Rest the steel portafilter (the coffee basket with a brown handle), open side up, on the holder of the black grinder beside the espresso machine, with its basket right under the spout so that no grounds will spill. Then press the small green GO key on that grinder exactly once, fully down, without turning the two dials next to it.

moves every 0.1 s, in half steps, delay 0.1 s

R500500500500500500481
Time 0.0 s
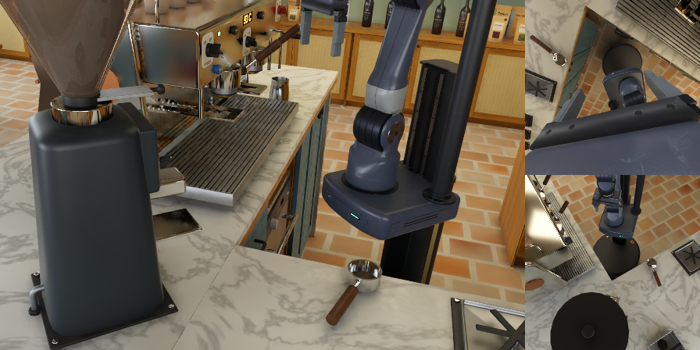C527 R534560544499600500452500587110e596530594

R504510489500506502500
R510528471502516508500
R515542458505524511500
R517548449505530513500
R518552445503532514500
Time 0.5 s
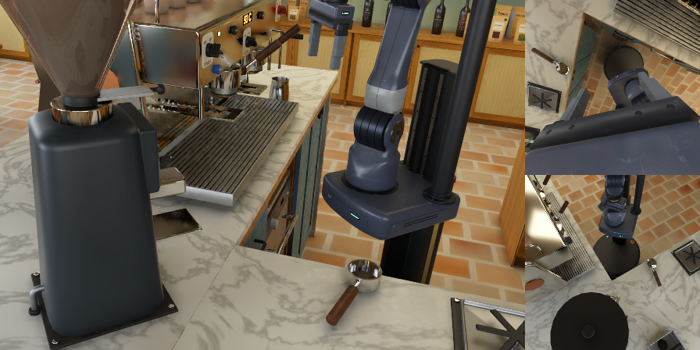C527 R537568535492600504467494594091e594530595

R520554444503532514500
R520554444503532514500
R518554445503532514500
R518554445503532514500
R521552446505532513500
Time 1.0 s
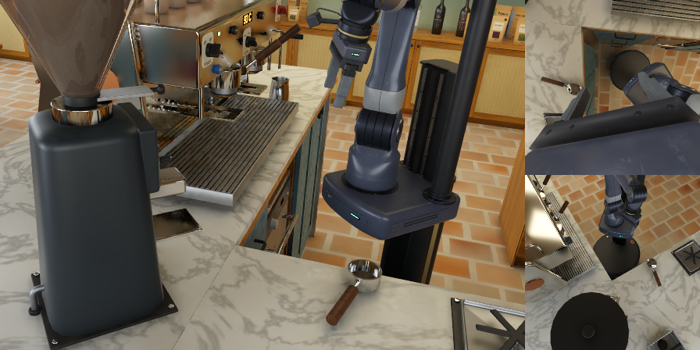C527 R542583519481597512498488599091e587529589

R521552446505532513500
R521552446503530514500
R521554446503532514500
R521554446503532514500
R519552447503532514500
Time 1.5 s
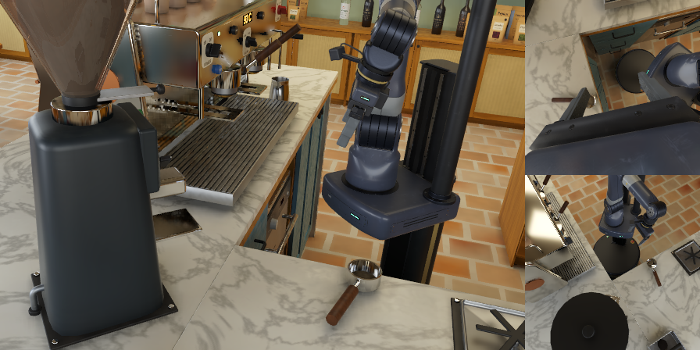C527 R548597504474594523530485594091e582530571

R521552446503532514500
R521552446503532514500
R521554448503532514500
R521552448505532513500
R521552448505530513500
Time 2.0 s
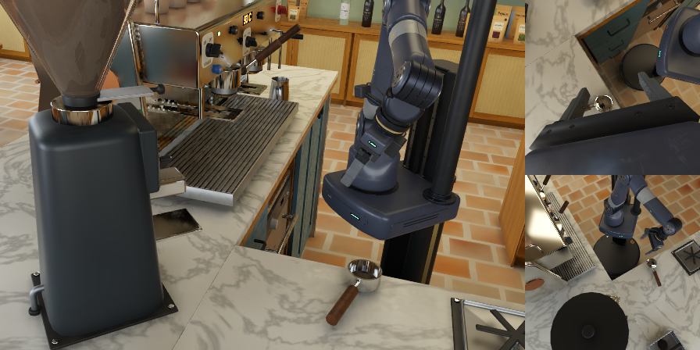C527 R553612488471589536559487580091e581537547

R523552448503530514500
R523552448504532516500
R523552448503532514500
R523554446503530514500
R521550448503530514500
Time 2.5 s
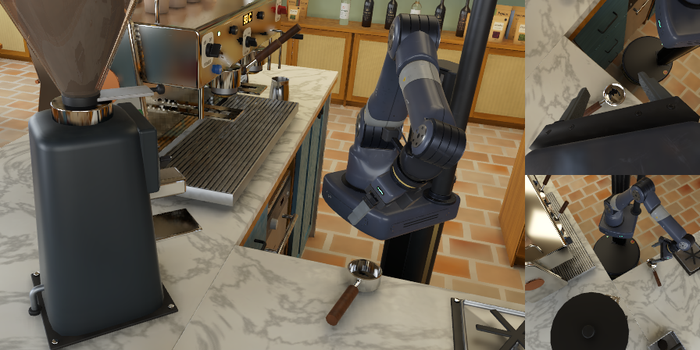C527 R560628471472582549583494556091e582552525

R522550450505530513500
R519544457505526511500
R515534468502520510500
R510520481499514506500
hold
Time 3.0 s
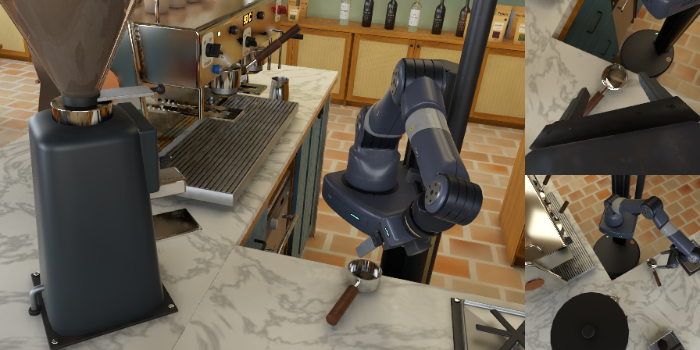C527 R564637462476579557592500539091e582569510

hold
hold
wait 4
R499498504
hold
hold
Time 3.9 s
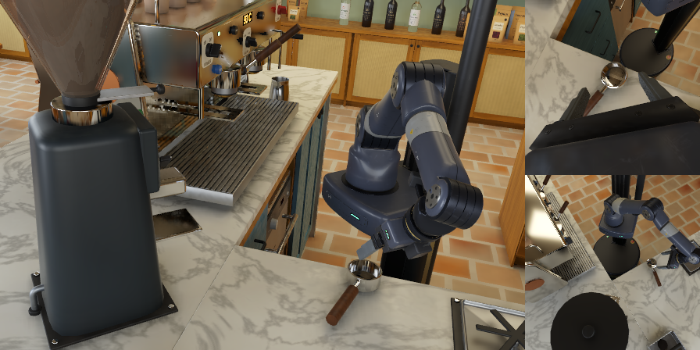C527 R564637462476579556592500539091e582569510

R499502504502500500500
R495522513509500502500
R489544525514500507500
R484560536519500510500
R483566541523500509500
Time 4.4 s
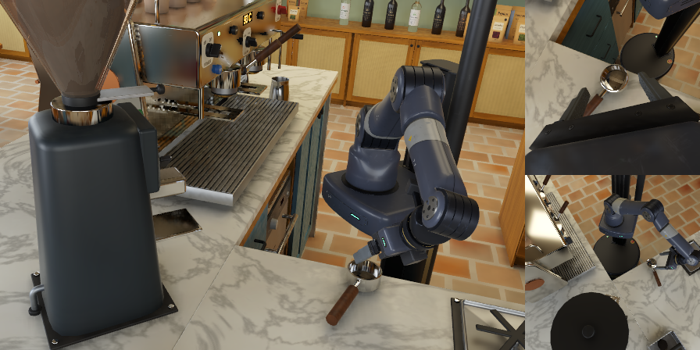C527 R562645466473572564592500539091e582573507

R484564536518500506500
R488554529511500504500
R489540525505500503500
R492530520
R497516513
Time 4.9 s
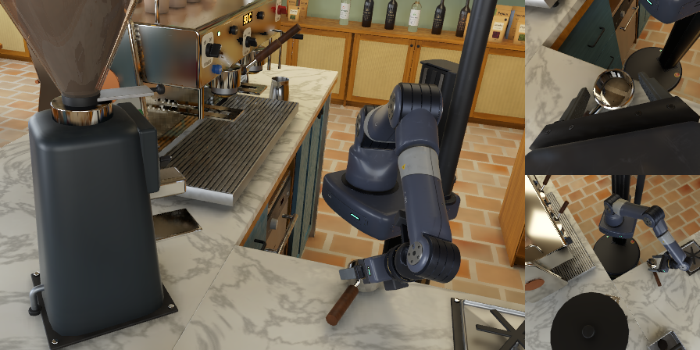C527 R558659473470564571592500539091e581578504

hold
hold
hold
R500498502500500500460
R500498502500500500460
R500498502500500500460
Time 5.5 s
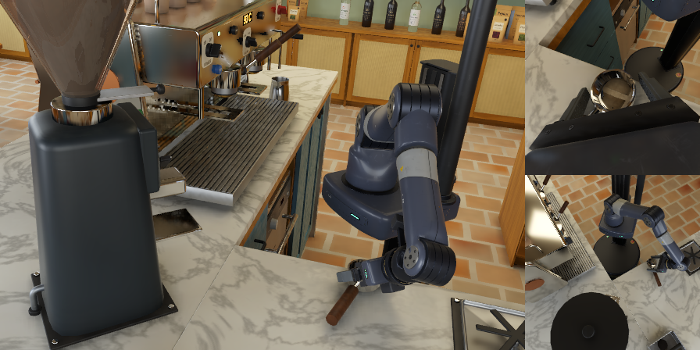C527 R558660474470564571592500539084e581579504

R500498502500500500460
R501500504500500500460
R499500504500500500490
R498500502500500500490
R498500502500500500490
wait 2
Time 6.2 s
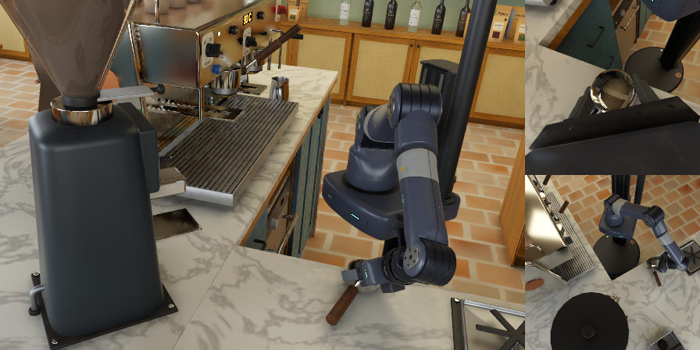C527 R558660474470564571592500539068e581579504

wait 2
R499472496500498500500
R496448491500494500500
R473440490498484500500
R446448496500472500500
R431458501500466500500
R427466502500466500500
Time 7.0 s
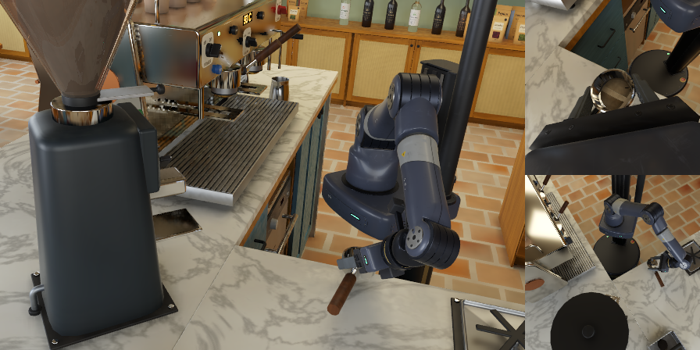C527 R550648472460564566585499552068e579571509

R425470503500464500500
R427470502498464500500
R429470502498464500500
R429470502500464500500
R429470502500464500500
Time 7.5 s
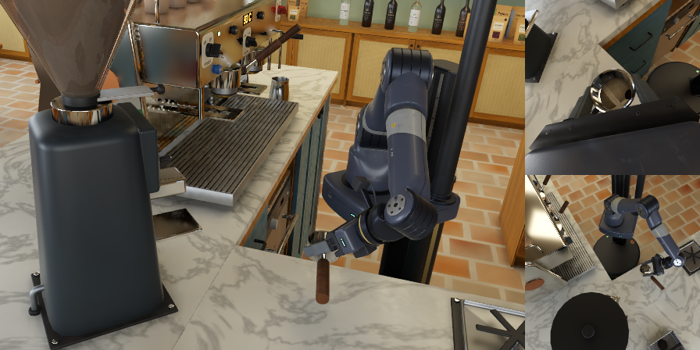C527 R528640472439564547561499580068e575560517

R429470502498464500500
R429470502498464500500
R431470501498466500500
R433470501498466500500
R433470501500464500500
